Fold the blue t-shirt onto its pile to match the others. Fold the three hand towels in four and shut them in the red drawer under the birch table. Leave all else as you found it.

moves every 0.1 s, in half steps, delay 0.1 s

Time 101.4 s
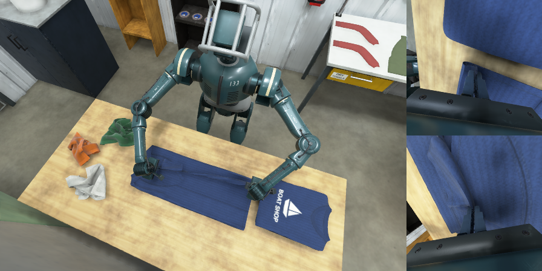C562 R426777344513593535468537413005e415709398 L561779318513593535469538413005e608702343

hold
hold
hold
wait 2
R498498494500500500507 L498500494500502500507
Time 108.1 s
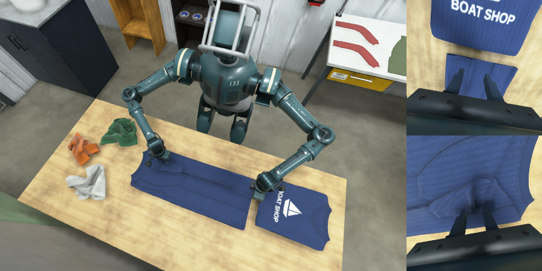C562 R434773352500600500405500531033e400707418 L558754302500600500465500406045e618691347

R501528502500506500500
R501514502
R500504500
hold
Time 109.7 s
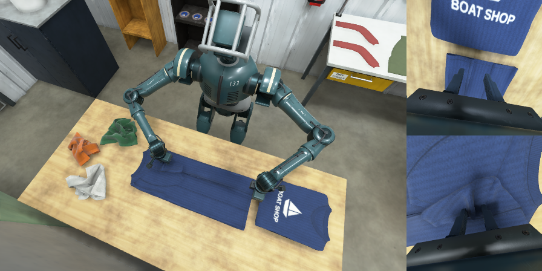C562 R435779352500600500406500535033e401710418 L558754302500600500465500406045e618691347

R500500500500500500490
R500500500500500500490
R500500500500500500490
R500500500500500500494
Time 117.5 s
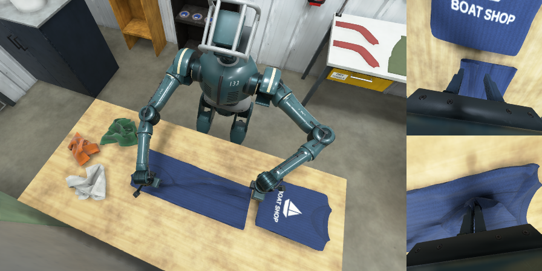C562 R426775322506598517406500535005e427707387 L558754302500600500465500406045e618691347

hold
hold
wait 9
R501496504
R503490509502500499500
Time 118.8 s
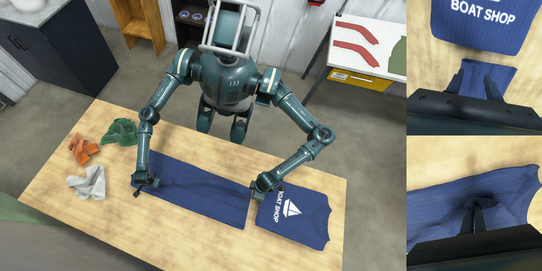C562 R426775322506599516406500535005e427707387 L558754302500600500465500406045e618691347

R505482515
R507476521502500499500
R509472526
R511468530504500499500
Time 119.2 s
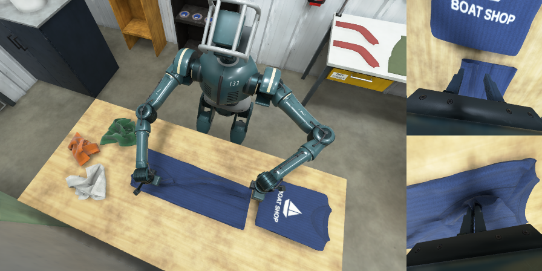C562 R427771325506598517406500535005e422706390 L558754302500600500465500406045e618691347

R512468532
R511468530504500499500
R512468532504500499500
R512468532504500499500
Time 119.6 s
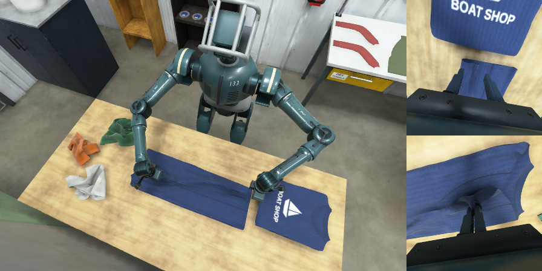C562 R429764332506598519406500535005e416704395 L558754302500600500465500406045e618691347

R512468534
R512468532504500499500
R512468534
R512470534503500497500
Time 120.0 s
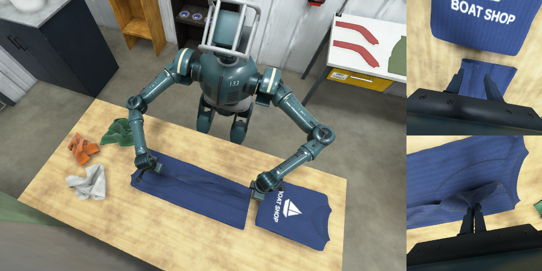C562 R432758338507598521406499534005e410702400 L558754302500600500465500406045e618691347

R513470536
R512470534504500499500
R513472536
R513474536504500499500
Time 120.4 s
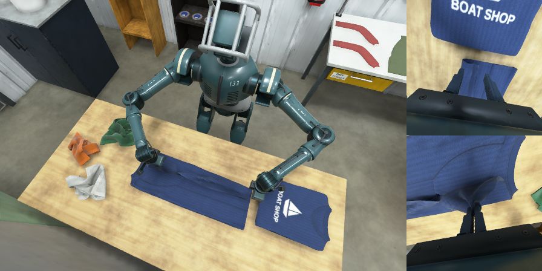C562 R434751346508597522406500534005e406700405 L558754302500600500465500406045e618691347

R513476536
R513476536
R514478538502500499500
R514480540
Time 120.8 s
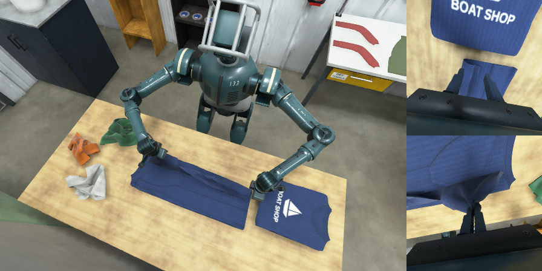C562 R437746353508597524406499534005e403698409 L558754302500600500465500406045e618691347

R514480540e484482525
R512480540501500497500e482468526
R513482542
R515484541
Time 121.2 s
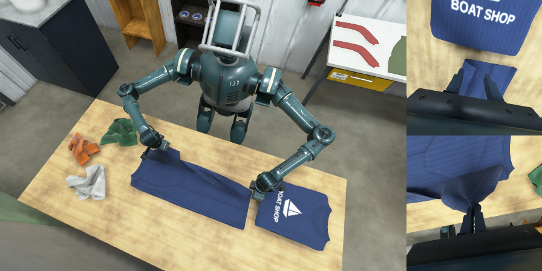C562 R440741362508597524406499534005e399694414 L558754302500600500465500406045e618691347

R515486541
R515490541
R515494541
R515498541500500500500
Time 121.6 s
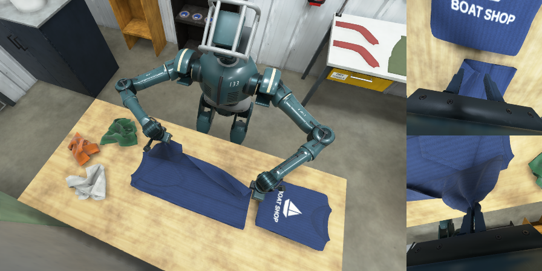C562 R443739371508597524406500534005e397693419 L558754302500600500465500406045e618691347

R513504542498500501500
R513510542496500501500
R514514540
R514518538497500499500
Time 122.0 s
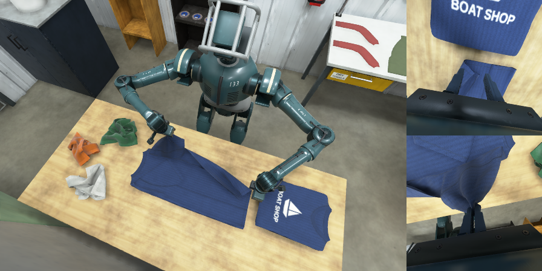C562 R446739379507597522406499534005e395693425 L558754302500600500465500406045e618691347

R513520536498500501500
R510520533496500501500
R509516524
R505512515
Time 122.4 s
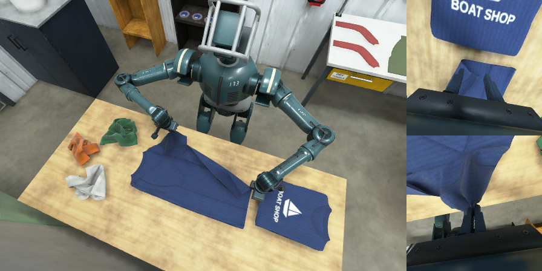C562 R448743387507598520406499534005e393695430 L558754302500600500465500406045e618691347

R503506508
hold
hold
hold
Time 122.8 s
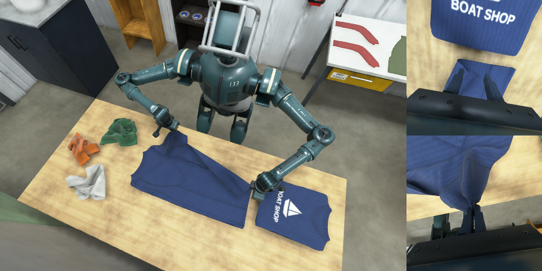C562 R449745389507598520406500534005e393695432 L558754302500600500465500406045e618691347

hold
hold
hold
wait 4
L491502503500504500500
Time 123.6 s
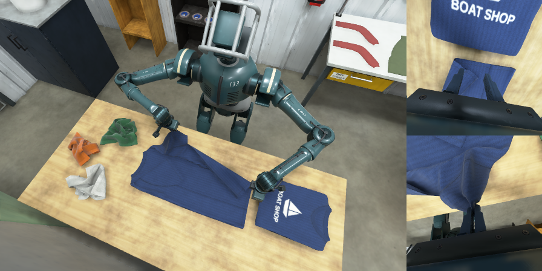C562 R449745389507598520406500534005e393695432 L558754302500600500465500406045e618691347

L479506507500510500506
L466514512500516500500
L459518517500520500510
L456526518500524500500
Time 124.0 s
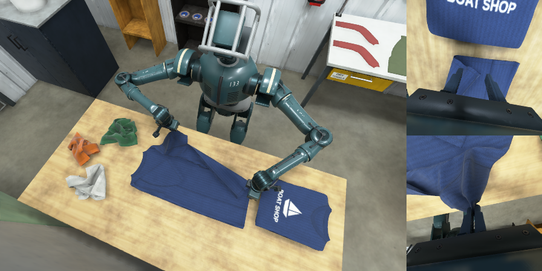C562 R449745389507598520406500534005e393695432 L553756304500600500457500410055e616692345

L455530516501528502506
L457536517501532502500e472508487
L469538513500530500505
L477540508500530500500
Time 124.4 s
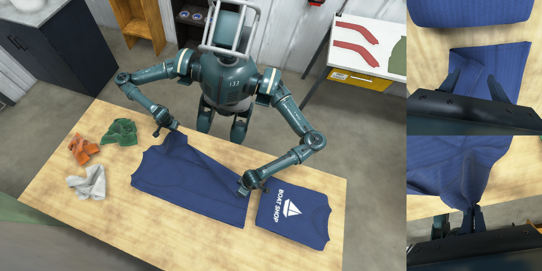C562 R449745389507598520406500534005e393695432 L544762308500600500439500421066e610694342

L485542505500528500500
L492540503498518501500
L498538501
L500530500
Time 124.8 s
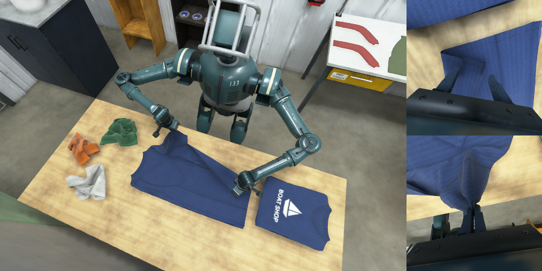C562 R449745389507598520406500534005e393695432 L541771309500600500427500432068e606697341

L500522500
L500512500
hold
hold
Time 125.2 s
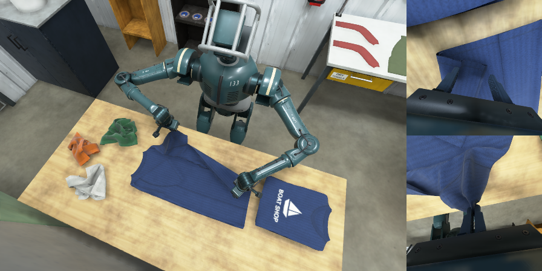C562 R449745389507598520406500534005e393695432 L541775309500600500427500432068e606700341

hold
L500502500
L500504500
L500508500
L500512500
L500514500
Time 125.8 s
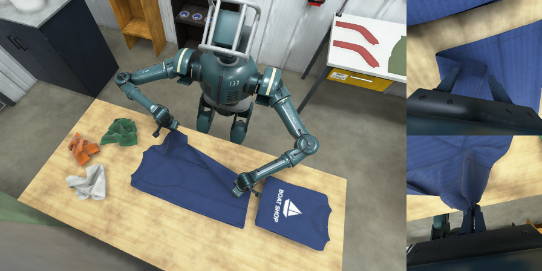C562 R449745389507598520406500534005e393695432 L541776309500600500427500432068e605700341

L500516500
L500516500
L500516500
L500514500
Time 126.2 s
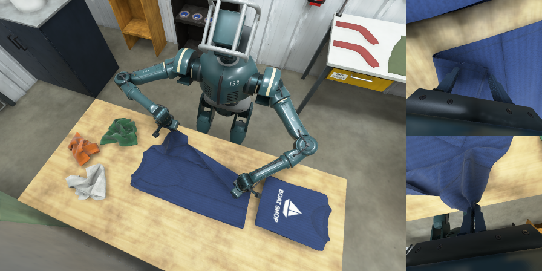C562 R449745389507598520406500534005e393695432 L541779309500600500427500432068e605702341

L500512500502500499500
L500510500
L500506500
hold
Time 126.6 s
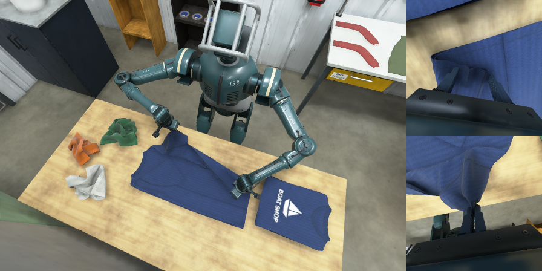C562 R449745389507598520406500534005e393695432 L541782309500600501427501432067e604703341

L500502500
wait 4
L503500503500500500495
L504500505500500500488
L506500504
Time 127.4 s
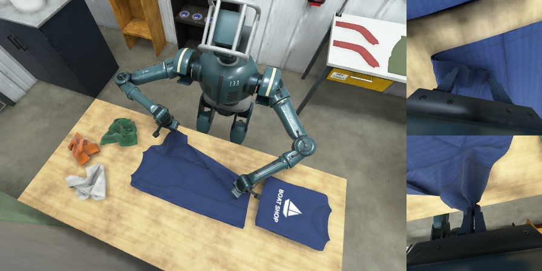C562 R449745389507598520406500534005e393695432 L541782309500600501427501432063e604703341

L506502504499500503493
L506502504
L504500505500500500494
L506500504
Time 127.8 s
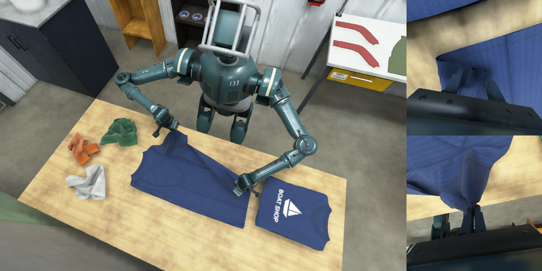C562 R449745389507598520406500534005e393695432 L542782310499600500427500432048e606703342

L506500504500500500494
L506502504
L506502504500500500494
L504500505
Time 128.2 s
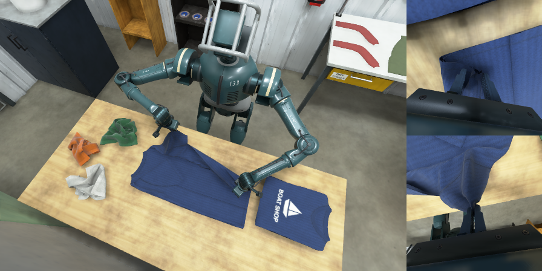C562 R449745389507598520406500534005e393695432 L544782311500600500427500432037e607703343

L504500505500500500494
L506502504
L506502504500500500494
L506500504
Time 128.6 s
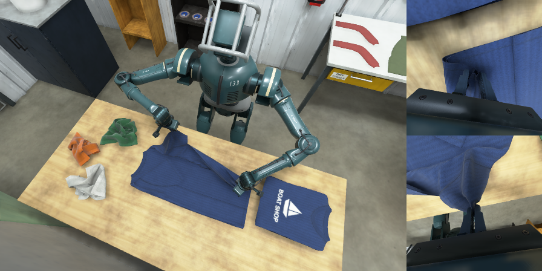C562 R449745389507598520406500534005e393695432 L545782312500600500427500432025e608703343

L506500504500500500493
L506502504
L506502504500500500494
L506502506500500500494
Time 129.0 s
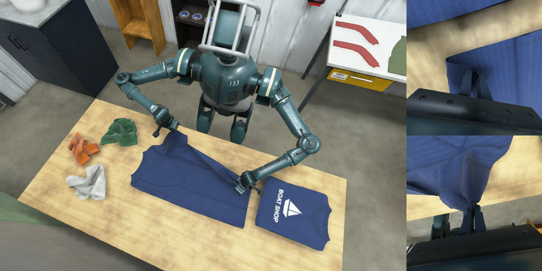C562 R449745389507598520406500534005e393695432 L546782313500600501427500432012e610702344

L506500506
L506500504
hold
L501502502500500500490
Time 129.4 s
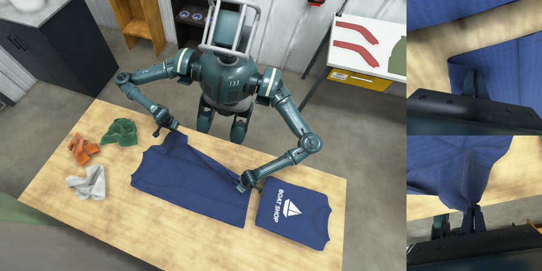C562 R449745389507598520406500534005e393695432 L547782314500600500427500432006e611702344

hold
hold
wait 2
R499498498 L503496501500498500500
R499496496 L507492502500496500500
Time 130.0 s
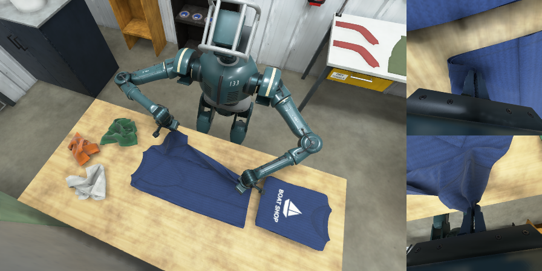C562 R449745389507598520406500534005e393695432 L547782314500600500427500432005e611702344

R498494494 L511484502500492500500
R500494494 L515478505500488500500e514480503
R499492492 L518476508500486500500e520482508
R497490491 L520476510500484500500
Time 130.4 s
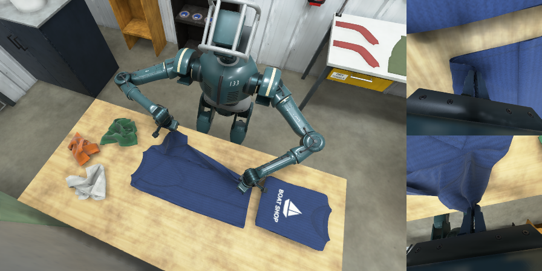C562 R449744388507598520406500534005e393695431 L549779315500600500431500428005e614700345

R497490491 L522480513502482499500
R498492490 L522484513500482500500
R498492488499502498500 L523492515499484498500
R496490489 L521496518500484500500
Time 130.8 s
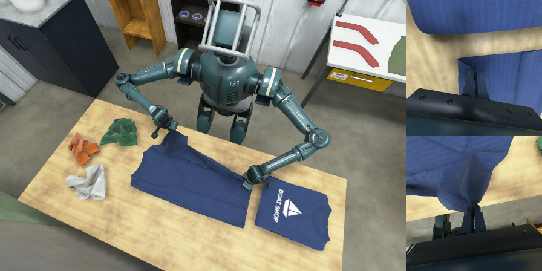C562 R448742386507598520406500534005e393694430 L554775318500600500440500420005e619698348

R496490489502500499500 L520498520502486499500
R498492488 L520498520500486500500
R498492488504500499500 L521500522500486500500
R496492489 L521500524500484500500
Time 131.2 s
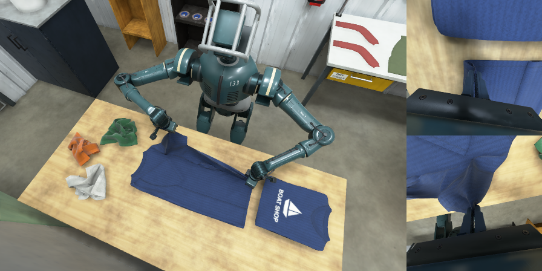C562 R448740383508598521406500535005e394693428 L558774322500600500449500414005e623697351

R496492489502500499500 L520498527502484499500
R498492488502500499500 L520498527502486499500
R498494488 L520500525500488500500
R497494491503500501500 L517502524500488500500
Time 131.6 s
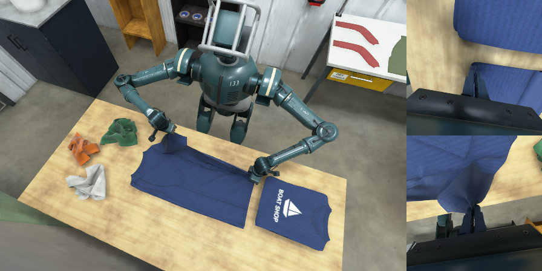C562 R447738381509597522406501535005e394693426 L562774327500600501459501409005e628697355

R498496494 L513500519500490500500
R498498494502500499500 L509500514
hold
hold
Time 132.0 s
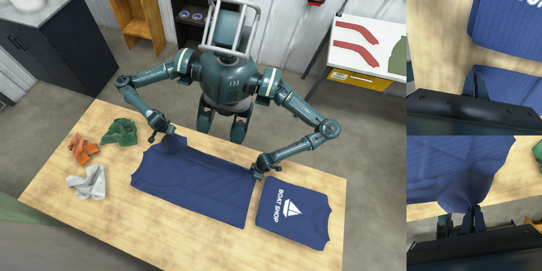C562 R447738379509597524406500535005e395693424 L565774331499600500465500406005e631696359

L502500499499498498500
hold
hold
L500500500
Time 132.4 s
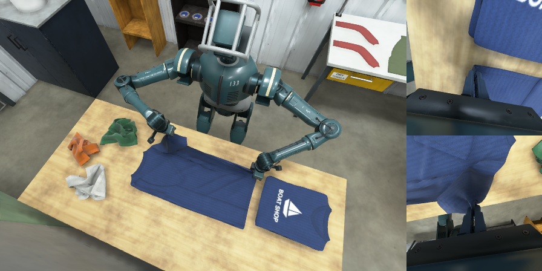C562 R446738379509597524406500535005e395693424 L565774331500600500465500406005e632696359

R500498500
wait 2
R498502494 L499500498
R496506489502500499500 L499500496
R493508481 L498500494
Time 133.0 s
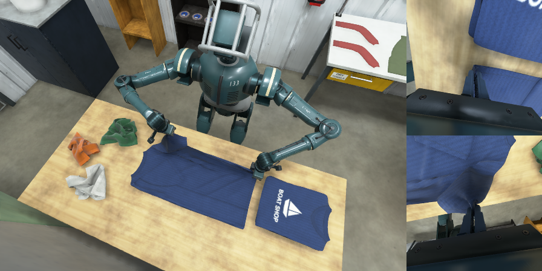C562 R446737379509597524406500535005e395693424 L565774331500600500465500406005e631696359

R491510476504500499500 L498500494
R489512470504500501500 L497500492
R488516466504500501500 L497500491
R487516464504500499500 L498500490
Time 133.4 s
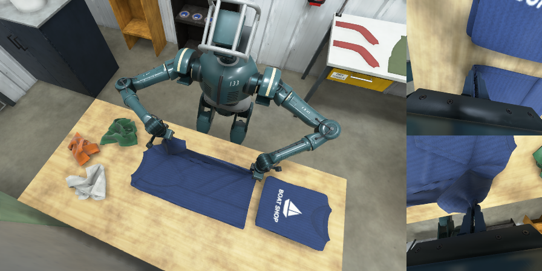C562 R445740374510596527406500535005e396694420 L565774330500600500465500406005e631697358

R488518466504500499500 L498500490
R488518466504500499500 L497500491
R488518466504500499500 L497500491
R488520466504500499500 L497502491
